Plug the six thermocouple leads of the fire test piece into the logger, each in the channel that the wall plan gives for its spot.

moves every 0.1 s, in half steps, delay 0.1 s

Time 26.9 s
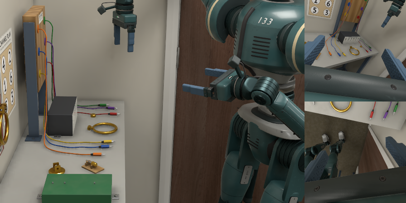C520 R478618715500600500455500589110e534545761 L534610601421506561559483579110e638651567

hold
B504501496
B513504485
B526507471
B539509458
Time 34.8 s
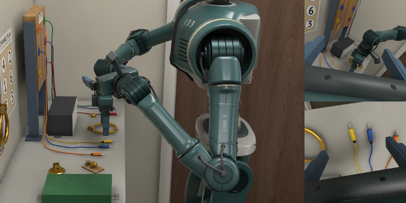C520 R466679664501600499516499401110e492616734 L467610608453506588587483547110e548651534

R498500501501500502500
hold
hold
R500502500500500500460
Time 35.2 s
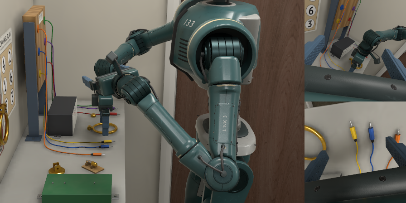C520 R465679664500600500516500401110e492616734 L467610608453506588587483547110e548651534

R500506500500500500460
R503510501500500500460
R504514500500498500460
R504514500500498500460
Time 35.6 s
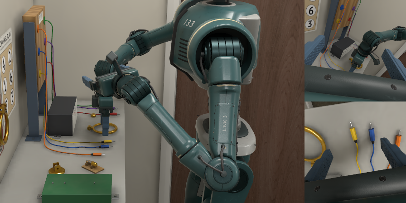C520 R466681664500600500516500401083e492617734 L467610608453506588587483547110e548651534

R504514500500498500460
R503512501500500500460
R503512501500500500461
R504514500
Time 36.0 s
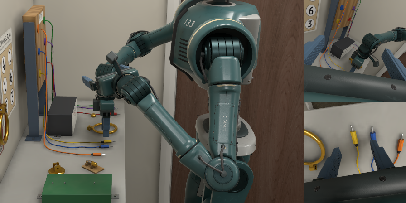C520 R467684665500600500517500401047e493618734 L467610608453506588587483547110e548651534

R504522500500498500500
R503530501
R501532502
R502530499
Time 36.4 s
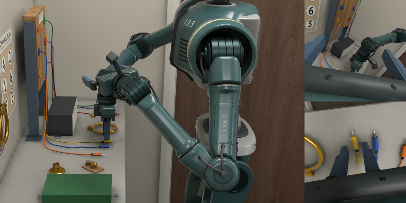C520 R467690665500600500518500402026e494620734 L467610608453506588587483547110e548651534

R500522500
R500512500500500500474
hold
R500502500
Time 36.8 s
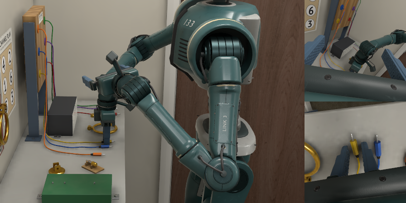C520 R467693665500600500518500402014e494621733 L467610608453506588587483547110e548651534

hold
hold
hold
R500498500500498500500
R499482503500486500500
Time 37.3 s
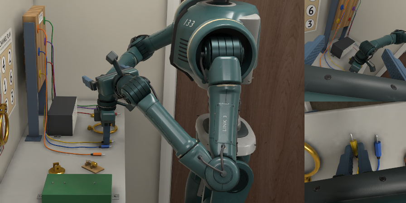C520 R467692665500600500520500402010e494621733 L467610608453506588587483547110e548651534

R498464505500472500500
R498452511500452500500
R495450519503434501500
R491448531503418501500
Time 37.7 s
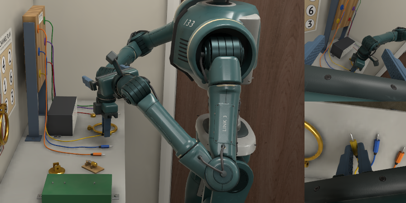C520 R467683667500600500550500414010e493615736 L467610608453506588587483547110e548651534

R489450543500410500500
R484454558500402500500
R478460571503396501500
R474470578503394501500
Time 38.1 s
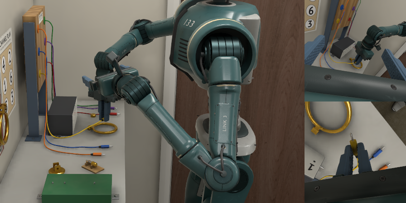C520 R463673679500600500595500469010e497605745 L467610608453506588587483547110e548651534

R473480581503394501500
R471492582503396501500
R471498582503398501500
R471506580503398501500
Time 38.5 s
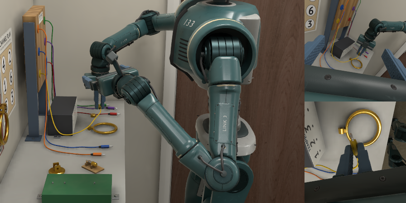C520 R457671697500600500590500544010e505598752 L467610608453506588587483547110e548651534

R469514574503398501500
R469522565503400501500e512486510
R471526554503406501500
R475528542503418501500
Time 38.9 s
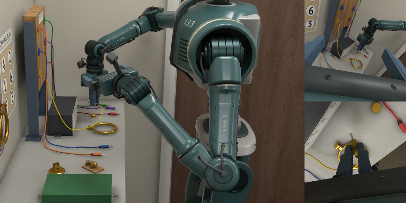C520 R451675711500600500537500593010e507596754 L467610608453506588587483547110e548651534

R481532529501428502500
R485530517501446502500
R488526507502468499500
R493516503502486499500
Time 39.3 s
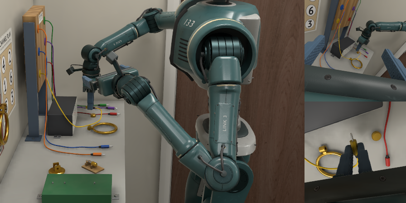C520 R447682715501600500496500600010e506598753 L467610608453506588587483547110e548651534

R498506501
hold
R500500500
hold
R493506498500498500500
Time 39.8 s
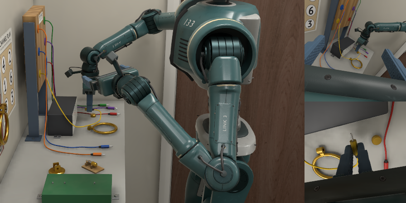C520 R447682716500600501496499600010e505598753 L467610608453506588587483547110e548651534

R484514498500496500500
R479514495500496500500
R480508497
R480504497
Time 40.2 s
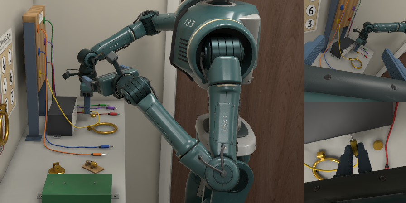C520 R444685715500600500493500600010e502600750 L467610608453506588587483547110e548651534

R480500497
R478498500
R472500500
R468500500
